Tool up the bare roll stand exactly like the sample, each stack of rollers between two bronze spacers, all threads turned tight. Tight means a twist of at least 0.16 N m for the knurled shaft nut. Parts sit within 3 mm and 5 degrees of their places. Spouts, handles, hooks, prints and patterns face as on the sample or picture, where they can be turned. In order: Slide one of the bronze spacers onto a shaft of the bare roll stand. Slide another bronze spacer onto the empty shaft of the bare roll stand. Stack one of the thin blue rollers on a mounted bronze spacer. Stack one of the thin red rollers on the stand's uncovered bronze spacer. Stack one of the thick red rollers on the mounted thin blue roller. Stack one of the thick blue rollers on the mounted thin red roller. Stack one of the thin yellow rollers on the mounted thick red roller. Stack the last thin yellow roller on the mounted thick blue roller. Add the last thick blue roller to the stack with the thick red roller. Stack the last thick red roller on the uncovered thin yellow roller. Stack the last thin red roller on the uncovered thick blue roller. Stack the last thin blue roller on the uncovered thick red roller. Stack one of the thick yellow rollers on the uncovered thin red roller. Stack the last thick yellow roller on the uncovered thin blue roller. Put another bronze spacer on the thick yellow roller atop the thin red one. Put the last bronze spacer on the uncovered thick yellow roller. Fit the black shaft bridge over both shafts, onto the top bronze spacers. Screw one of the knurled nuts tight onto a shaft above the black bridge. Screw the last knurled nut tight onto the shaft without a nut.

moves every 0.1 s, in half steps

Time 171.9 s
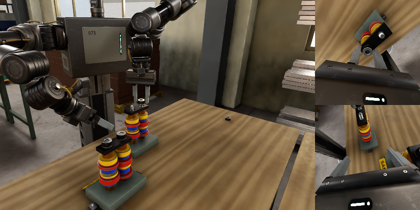C522 R454584418546567558578500438110e364521405 L486581459500600500400500502036e525483499

L501500502500368500500
L500500500500368500500
L498500501500366500500
L498500501498366501500e511522496
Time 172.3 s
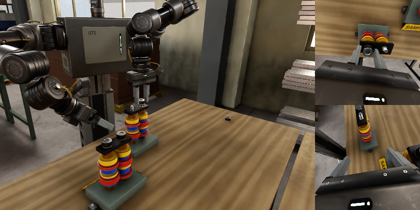C522 R454584418546567558578500438110e364521405 L486581459500600500435500424036e527488498

L500500500498368501500
L502500499500368500500e504508500
L500500500500368500500e497500499
L500500500500366500500
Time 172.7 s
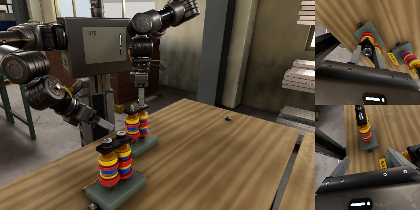C522 R454584418546567558578500438110e364521405 L486581459500600500517499401036e528490497

L498498501500366500500e500500500
L501500502498366501500e501498502
L501500502498368501500
L501500502498366501500e506512499
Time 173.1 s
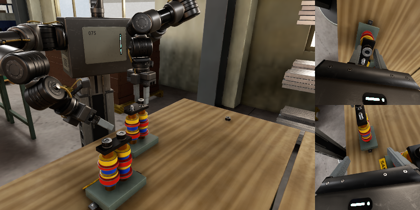C522 R454584418546567558578500438110e364521405 L486581459501600499587499451036e529491497

L500500500501376502464e500498500
L500498500501416502500
hold
L498500501500492500500
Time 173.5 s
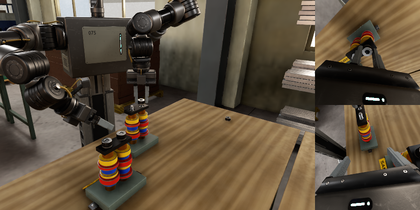C522 R454584418546567558578500438110e364520405 L486581459500600500600500508027e529491497

hold
hold
hold
hold
L503500501500550500500e492486502
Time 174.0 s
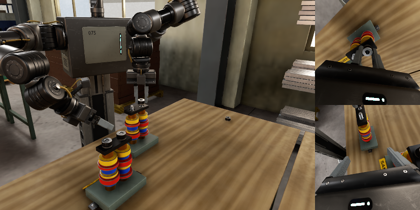C522 R454584418546567558578500438110e364521405 L486581459500600500600500507026e529491497

L503500501500598500500
L503500501499630498500
L503500501499634498500e486476503
L503502501499634498500
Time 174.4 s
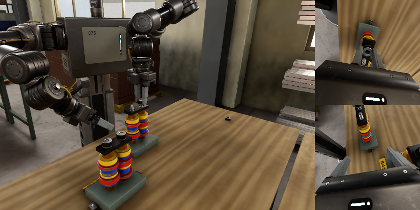C522 R454584418546567558578500438110e364521405 L486581459500600500572500431026e527487498

L503502501499632498500
L501502502499632498500e481474504
L501502502499632498500
L501502502499634498500
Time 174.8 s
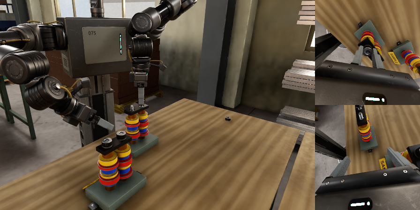C522 R454584418546567558578500438110e364521405 L486581459500600500493500400026e524482499

L501502502499634498500e480476502
L501502502499632498500
L501502502499634498500
L501502502499634498500e477476504
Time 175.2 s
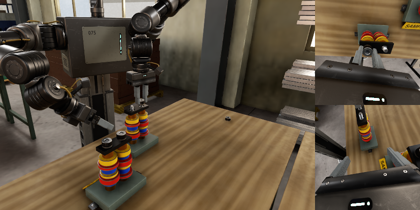C522 R454584418546567558578500438110e364520405 L486581459500600500418500442026e521478499

L501502502500634500500
L501502502499632498500
L501502502499634498500e472476504
L503502501499634498500e479482503
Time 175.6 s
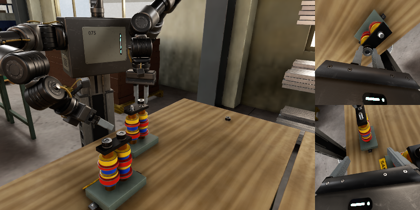C522 R454584418546567558578500438110e364521405 L486581459500600499404500527026e516473500

L503502501501634497500e488492500
L503502501501634497500e499500498
L503502501499634498500e499502498
L503502501499632498500
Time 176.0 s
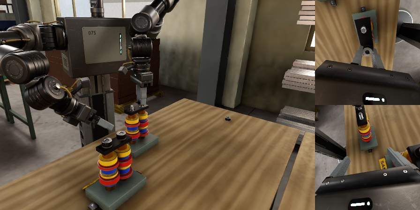C522 R454584418546567558578500438110e364521405 L486581459500600500461500592026e515472500

L503502501499630498500e497500499
L503502501499632498500e499500498
L503502501499634498500e505506497
L503502501499632498500
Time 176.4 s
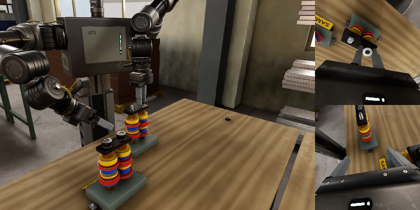C522 R454584418546567558578500438110e364520405 L486581459500600500546500589026e515472500

L503502501499624498510
L503500501499584498500
hold
L500500500
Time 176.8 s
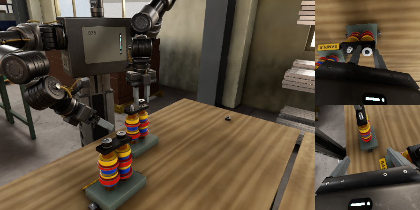C522 R454584418546567558578500438110e364520405 L486582459500600500582500557036e513471501

L500500500500500500500
hold
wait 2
L500500500500450500500
L500500500500402500500
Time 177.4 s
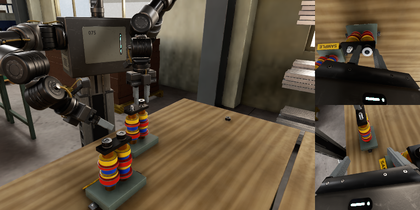C522 R454584418546567558578500438110e364520405 L486581459500600500577500564036e513471500

L500500500500370500500
L500500500498368501500
L500500500498366501500
L500500500500366500500e520520498
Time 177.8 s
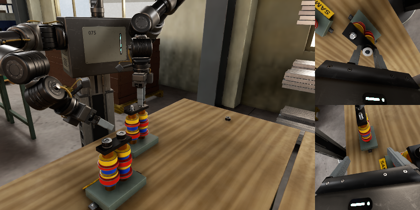C522 R454584418546567558578500438110e364520405 L486581459500600499501501600036e519476500

L500500500500366500500
L500500500500366500500
L500500500498366501500
L501500502500368500500e517520497
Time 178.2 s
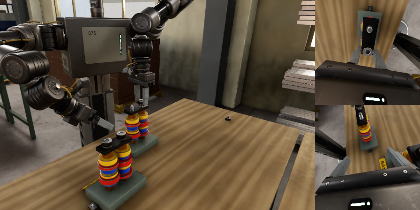C522 R454584418546567558578500438110e364521405 L486582459500600500423500563036e523481499

L501500502500368500500
L500500500500368500500
L498500501498368501500
L498500501500368500500e511520496
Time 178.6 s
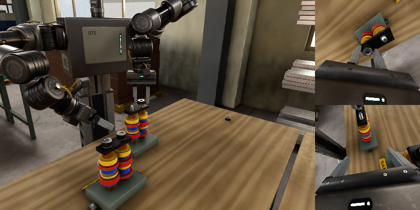C522 R454584418546567558578500438110e364521405 L486582459500600499402500481036e526485498

L501500502500366500500
L500500500500366500500
L500500500500366500500
L500500500500366500500e510522497
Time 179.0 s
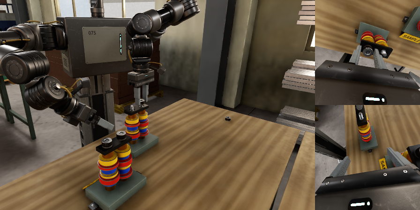C522 R454584418546567558578500438110e364521405 L486582459500600500453500412036e528490497

L500500500500368500500e502504499
L500500500500368500500e498496501
L500500500500368500500
L500500500500366500500e500498500
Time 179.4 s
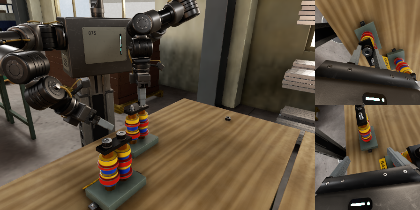C522 R454584418546567558578500438110e364521405 L486582459500600500539500408036e528491497

L500500500498368501500e501496502
L501498502498366501500
L499500503500366500500e500500500
L500500500500374500464
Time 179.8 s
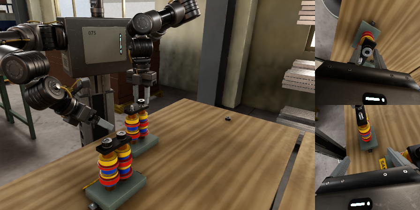C522 R454584418546567558578500438110e364521405 L486582459500600499596500472036e529491497

L500500500500416500500e497496499
hold
L503500501500492500500
hold
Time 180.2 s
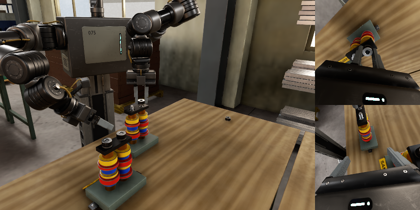C522 R454584418546567558578500438110e364520405 L486582459500600500600500508027e529491497

hold
L503500501500550500500
L503500501500598500500
L501500502500630500500e489476504
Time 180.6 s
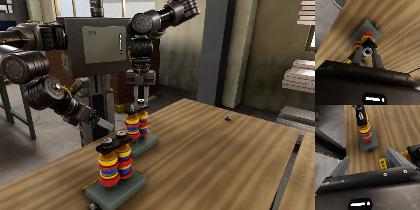C522 R454584418546567558578500438110e364520405 L486582459500600499598500480027e528490497

L501500502500634500500
L501500502502634499500
L503500501502634499500e484474504
L503500501501634497500
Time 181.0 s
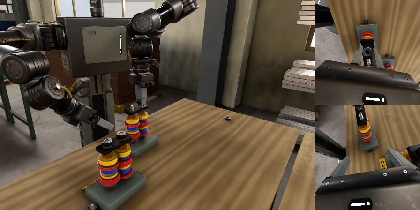C522 R454584418546567558578500438110e364520405 L486582459500600500546500411027e526485498

L503500501499632498500
L503500501501634497500e481474504
L503500501501634497500
L503500501499634498500
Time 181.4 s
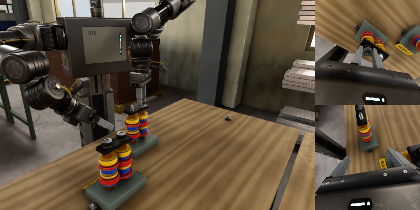C522 R454584418546567558578500438110e364521405 L486582459500600500460500408027e523481499

L503500501499632498500e477474504
L503500501501632497500
L503500501501634497500
L503500501499634498500e474476503
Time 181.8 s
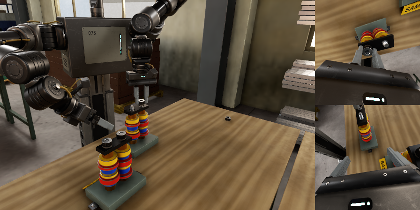C522 R454584418546567558578500438110e364521405 L486582459500600500404500472027e519476500

L503500501499634498500
L503500501499632498500
L503500501501632497500e488492500
L503500501501632497500
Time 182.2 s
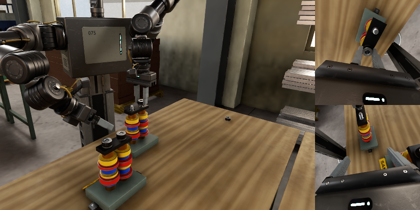C522 R454584418546567558578500438110e364521405 L486582459500600500418500557027e515473500

L503500501499632498500e499502498
L503500501499634498500
L503500501499634498500e502502499
L503500501499632498500
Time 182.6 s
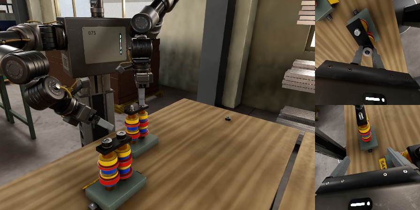C522 R454584418546567558578500438110e364520405 L486582459500600500493500600027e515473500

L503500501499632498500e504504500
L503500501499632498500
L503500501499626498510
L503500501499584498509
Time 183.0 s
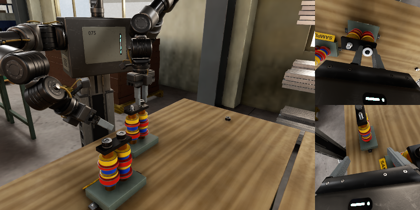C522 R454584418546567558578500438110e364521405 L486582459500600500571500570027e514472500

L503500501500538500500
hold
hold
hold
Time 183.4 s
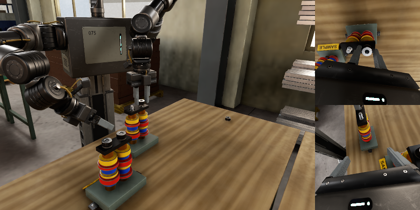C522 R454584418546567558578500438110e364521405 L486582459500600500582500557036e513471500

hold
L498500501
hold
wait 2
L500500500500452500500
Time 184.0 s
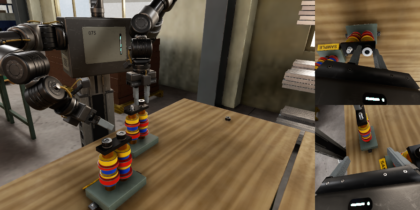C522 R454584418546567558578500438110e364521405 L486582459500600500581500559036e513471500

L500500500500402500500
L500500500498372501500
L502500499500368500500
L501500502500368500500
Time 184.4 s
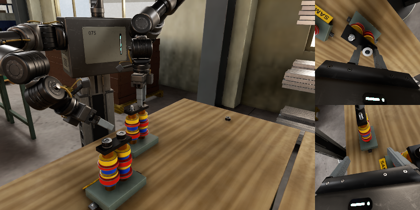C522 R454584418546567558578500438110e364521405 L486582459500600500511500599036e518475500

L500498500500368500500e519520496
L498500501500366500500
L500500500500366500500
L501500502500366500500
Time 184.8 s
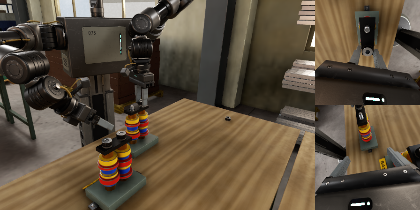C522 R454584418546567558578500438110e364521405 L486582459500600500430500572036e522480499

L500500500497366499500e515518498
L500500500498368501500
L498500501500368500500
L500500500500368500500
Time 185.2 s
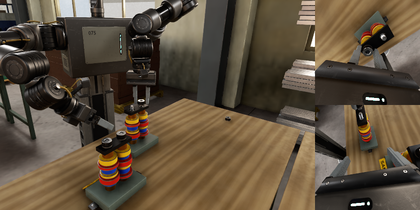C522 R454584418546567558578500438110e364521405 L486582459500600500400500491036e525484498

L500500500500368500500
L500500500500368500500e511522496
L501500502500366500500
L501500502500368500500
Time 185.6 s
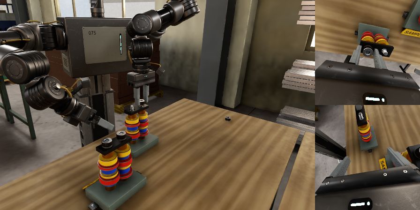C522 R454584418546567558578500438110e364520405 L486582459500600500444500417036e528489497

L500500500498368501500e511518499
L500500500498368501500e501498502
L500500500500366500500
L498498501500368500500e497498499
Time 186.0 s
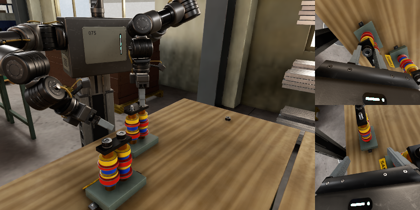C522 R454584418546567558578500438110e364521405 L486582459500600499528499404036e529491497

L498500501501366502500e497496499
L500500500500366500500
L501500502500366500500e500500500
L500500500498368501500e498498501
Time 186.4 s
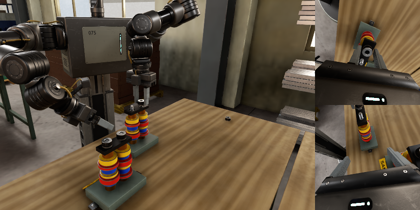C522 R454584418546567558578500438110e364520405 L486582459501600500592499461036e528491497

L500500500498376501464
L500498500500416500500
L501500502500462500500
hold
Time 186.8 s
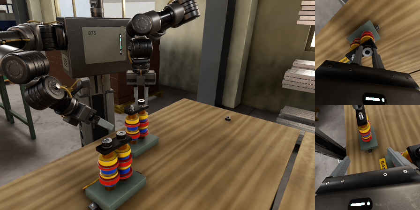C522 R454584418546567558578500438110e364521405 L486582459501600499600499508027e529492497

hold
L503500501500500500500
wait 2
L503500501500550500500
L503500501500598500500e490478503
L503500501500630500500
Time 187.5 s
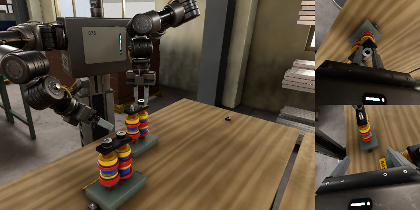C522 R454584418546567558578500438110e364521405 L486582459500600499598500480027e528491497

L503500501502634499500
L503500501502636499500
L503500501502636499500e484472504
L503500501499632498500
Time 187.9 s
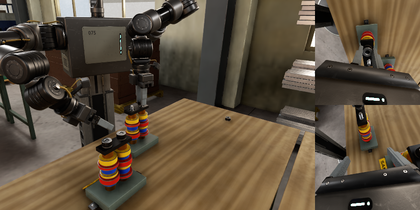C522 R454584418546567558578500438110e364521405 L486582459500600500546500411027e526486498

L501500502499632498500
L503500501501634497500e481474504
L501500502501634497500
L501500502499632498500e477472504
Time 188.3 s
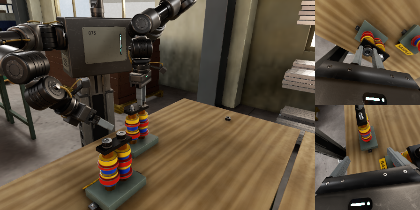C522 R454584418546567558578500438110e364521405 L486582459500600500460500408026e523481499

L501500502500632500500
L501500502500632500500
L501500502500634500500e477476504
L501500502502632499500
